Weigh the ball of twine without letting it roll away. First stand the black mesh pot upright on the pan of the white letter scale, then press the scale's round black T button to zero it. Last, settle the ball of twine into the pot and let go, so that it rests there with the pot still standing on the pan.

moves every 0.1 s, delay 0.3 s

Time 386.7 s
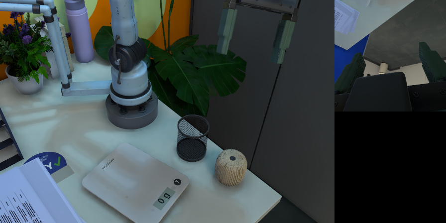C542 R536578366483587454597523508094

hold
R498505502501504498500
R494512506502510495500
R489522510504519491500
R485531514506526488500
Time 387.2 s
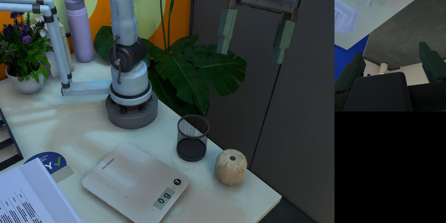C542 R536578366483587454597523508094

R483537518508532485500
R482539520508535484500
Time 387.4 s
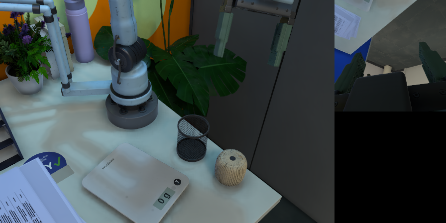C542 R534583368483590459599517496094

R481540520508536483500
R482540519508535484500
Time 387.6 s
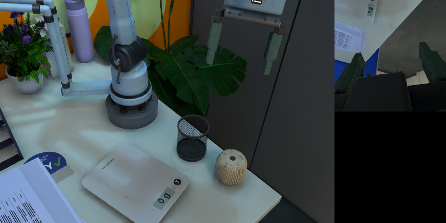C542 R532588370484592464598510482094

R482540519508535483500
R483540518508535483500
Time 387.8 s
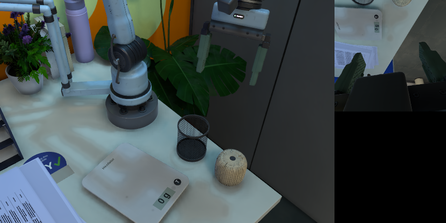C542 R528596374487595473591501459094

R482541519508535484500
R482543519508534485500
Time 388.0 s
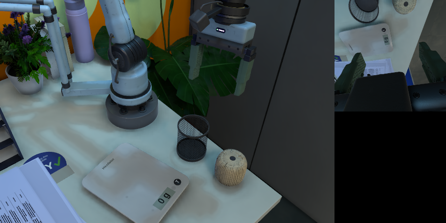C542 R524606379494598483575493434094

R482544519508533485500
R483545518508534484500
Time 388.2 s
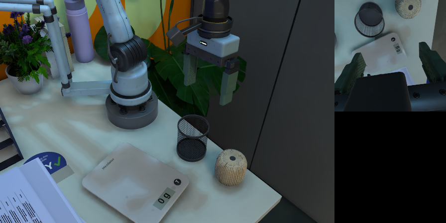C542 R520614382502599489556489418094

R487541515508534484500
R493534510508533484500
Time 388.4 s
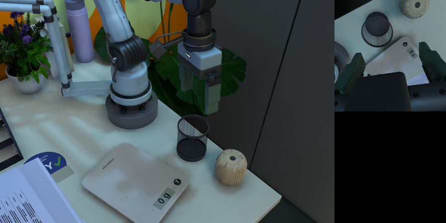C542 R517622386510599492535489407094

R498524506506528487500
R501515502505521491500
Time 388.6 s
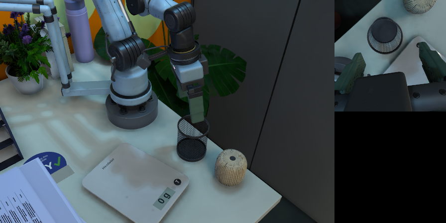C542 R514629388518598494517491402094

R502508500503512495500
hold
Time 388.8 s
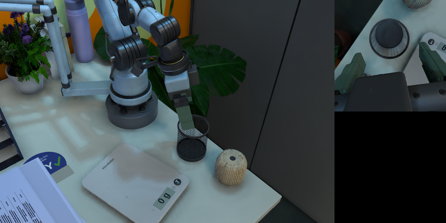C542 R513636390529596494490497401094

hold
hold
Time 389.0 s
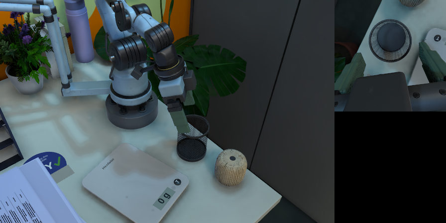C542 R513638390531595494481499402094

R503507500
R506516499
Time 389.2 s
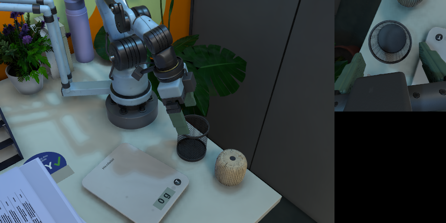C542 R514638390532594493479500402094

R510527497
R512532497
R511531498
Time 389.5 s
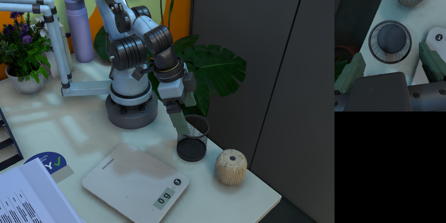C542 R514640390532594493479500402094

R509525498
R506519498
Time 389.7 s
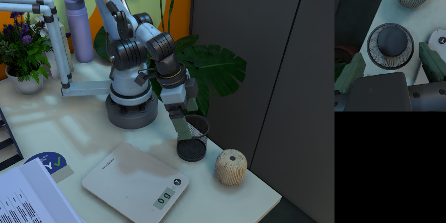C542 R516646390532595493479500402094

R505514499
R502508500
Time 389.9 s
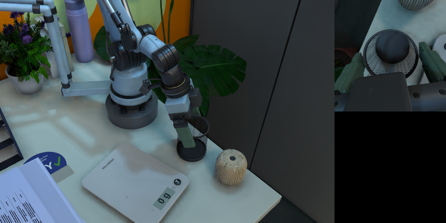C542 R518650390532595493479500402094

R501503500
hold
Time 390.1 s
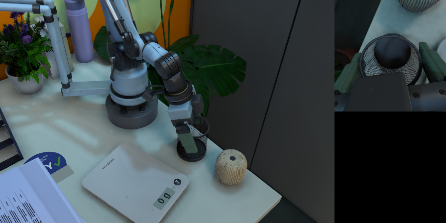C542 R520654389532594493479500402094

R500500500500500500484
hold
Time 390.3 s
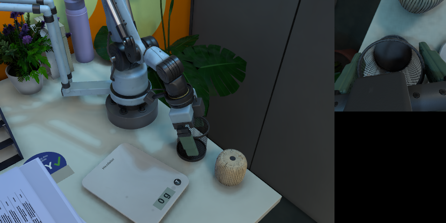C542 R520657389532594493479500402094

hold
hold
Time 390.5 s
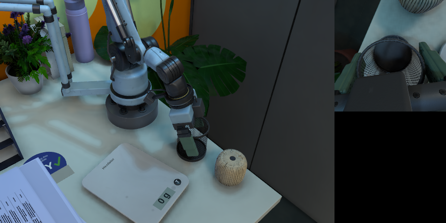C542 R520657389532594493479500402094

hold
hold
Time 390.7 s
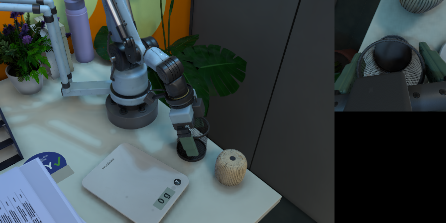C542 R520657389532594493479500402091

hold
hold
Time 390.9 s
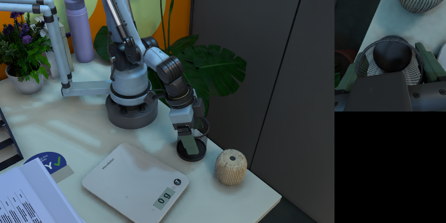C542 R520657389532594493479500402082

R500495499500504500500
R499489498500508500500
R495483496500514500500
R490480493500518500500
R484481489500520500500
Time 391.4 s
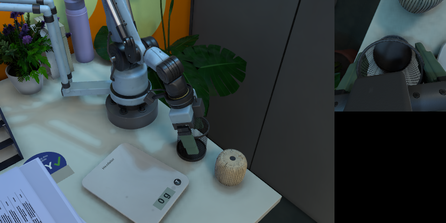C542 R520656389532594493478500403082

R479483486500521500500
R472487481499521500500
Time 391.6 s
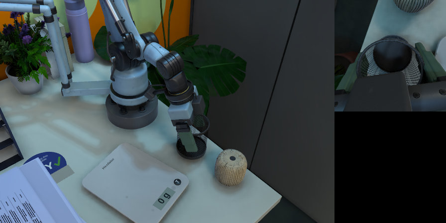C542 R519652388531595489467500406082

R467491478499522500500
R463495475500521500500
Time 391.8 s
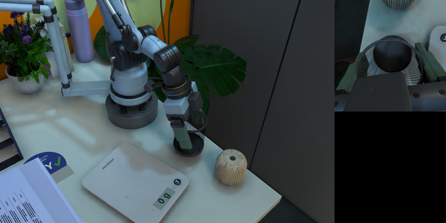C542 R516648386529595485454500411082

R461497474500522500500
R457498472500521501500
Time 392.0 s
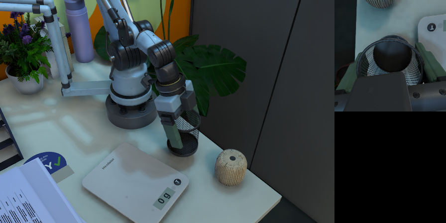C542 R510646382527594481442500419082

R455500471500521501500
R457502472500521501500
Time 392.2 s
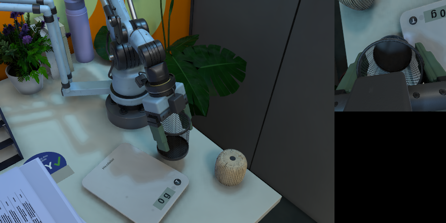C542 R503645377524594478431501428082

R463505476500521500500
R472507482499521501500
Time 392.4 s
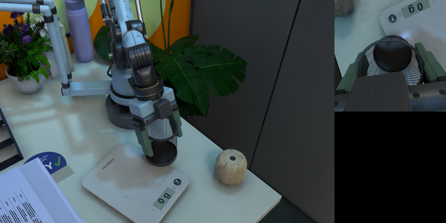C542 R494645371520594474421500439082

R480509487499520501500
R489509493500515501500
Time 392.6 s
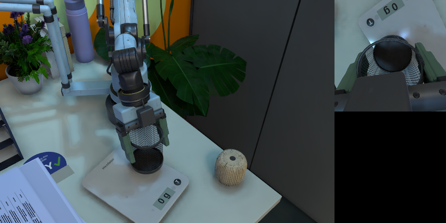C542 R486645366517595472413501451082

R495508497500510500500
R498504499500505500500
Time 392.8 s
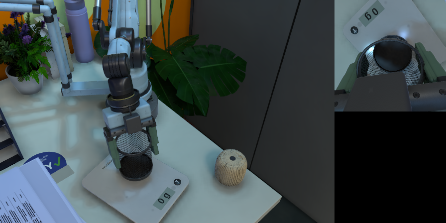C542 R481647363512594469407500464082

R500501500500502500500
hold
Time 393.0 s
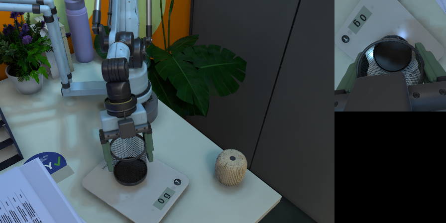C542 R479648361509594468404500472082

hold
hold
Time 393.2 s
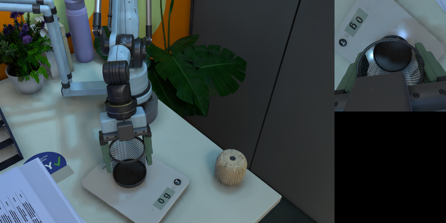C542 R479649361508594468403500476082

R500503500
R500506500
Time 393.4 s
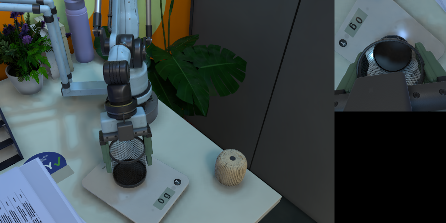C542 R479649361508594468403500476082

R500507500
R500507500500500500512
hold
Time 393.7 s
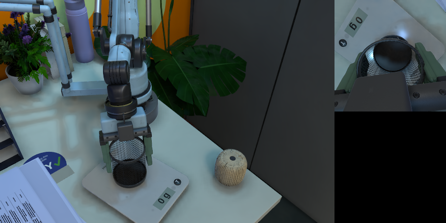C542 R479650361508594468403500476082

hold
hold
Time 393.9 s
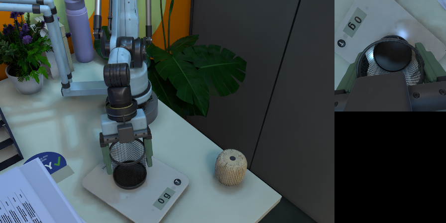C542 R479651361508594468403500476082

hold
hold
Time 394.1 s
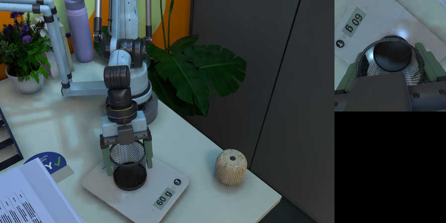C542 R479652361508594468403500476082

hold
hold
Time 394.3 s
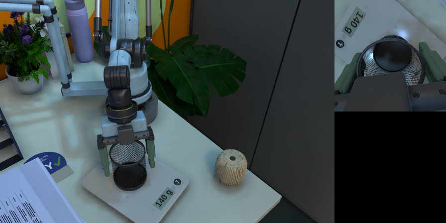C542 R479652361508594468403500476094

R500489500
R500477500
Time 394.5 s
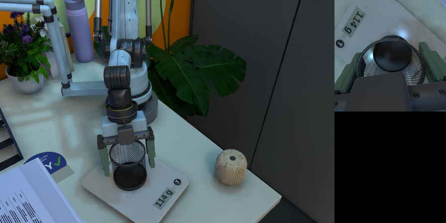C542 R479652361508594468403500476094

R500463500
R500454500
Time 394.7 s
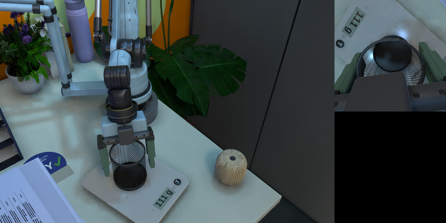C542 R479652361508594468403500476094

R503452500
R507457499500500500460
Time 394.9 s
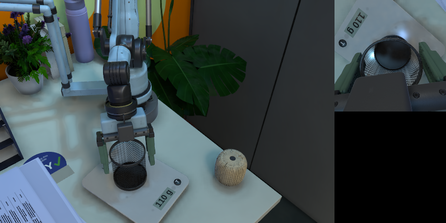C542 R479648361508594468403500476094

R519475497499500500460
R533495495499499499460
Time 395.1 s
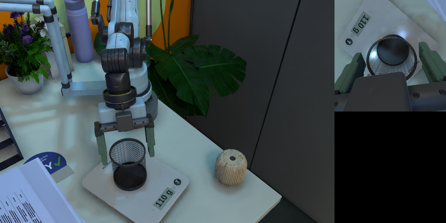C542 R479637361508594468403500476094

R545513493498499499500
R552522492498498499460
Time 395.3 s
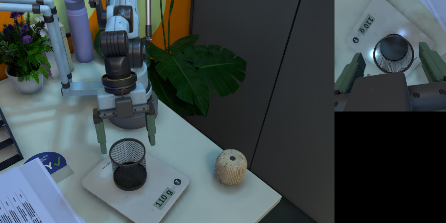C542 R480631361508595468403500476094

R551530493498498499460
R544536494498498499460
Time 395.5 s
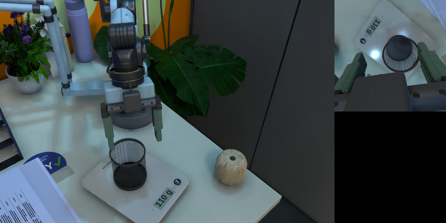C542 R488629360508594467403500476075

R529543495498499499460
R514548497498499499460
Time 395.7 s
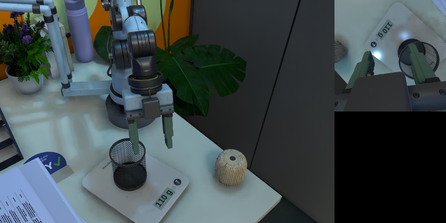C542 R498634359508594466403499474054

R504544500499499499460
R501533501499499499471
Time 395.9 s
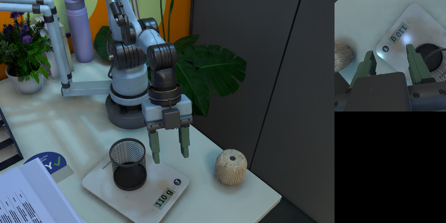C542 R505640358509593465404500474054

R500520501
hold
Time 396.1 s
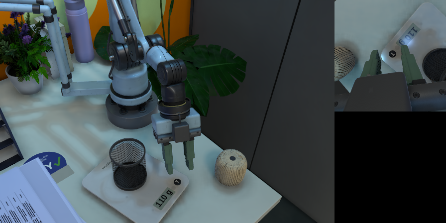C542 R508651357510593463404500473022

R499502500
hold
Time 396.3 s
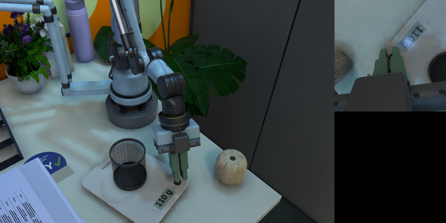C542 R509656357510592463404500473001

R500500500
R500501500
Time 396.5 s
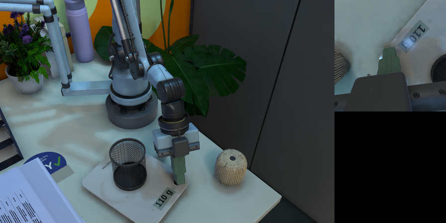C542 R509658357511592463404500472000

R500504500
R500508500
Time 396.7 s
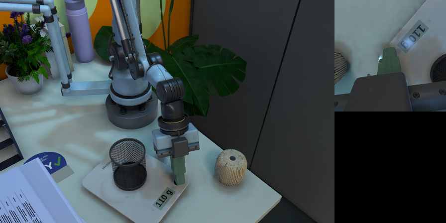C542 R508658357511592463404500472000

R500508500
R500507500
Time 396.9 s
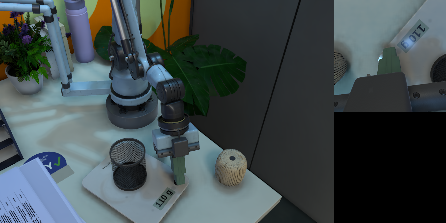C542 R508659357511592463404500472000

R500506500
R500505500
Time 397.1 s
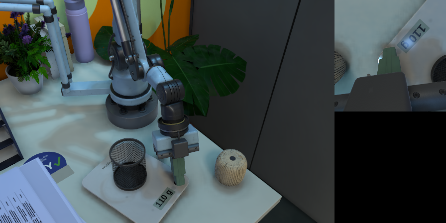C542 R508660357511592463404500472000

R500504500
hold
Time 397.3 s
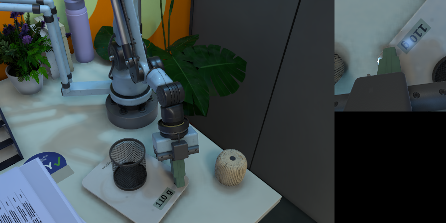C542 R508661357511592463404500472000

hold
R501495501500497500500
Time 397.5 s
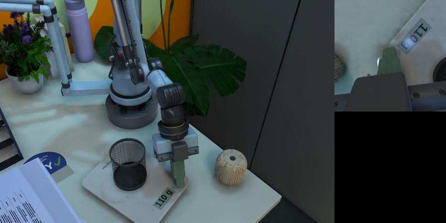C542 R508662357511592463404500472000

R504485501500494500500
R511474505500490500500
R519466508500487500540
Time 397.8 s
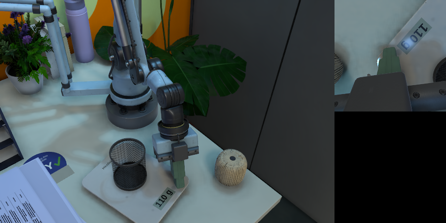C542 R508661357511592463404500471000

R529466514500485500540
R538470518500485500540
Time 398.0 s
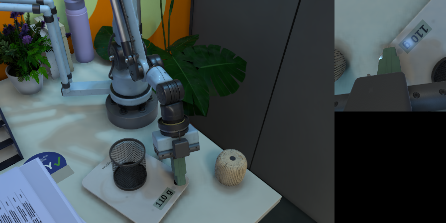C542 R510657358513592464406500466000

R544477521500486500540
R545483521500488500540
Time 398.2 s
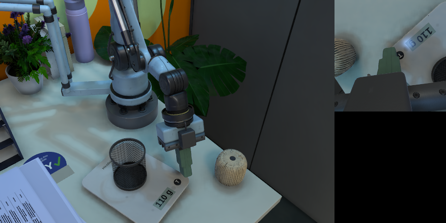C542 R515650360517592466410500457000

R542490518500487499540
R537497513500487499540
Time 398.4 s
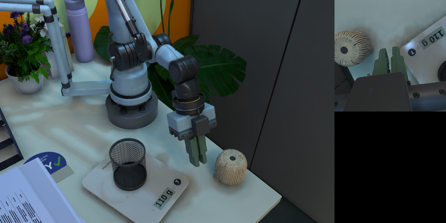C542 R521646363519592467413500450016

R526503507500489499540
R514506502500492500527
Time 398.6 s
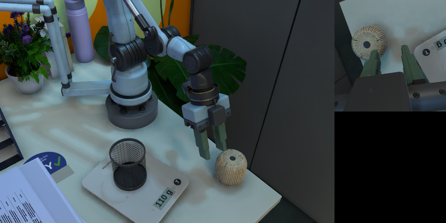C542 R530643368521593468418499443045

hold
R501502500
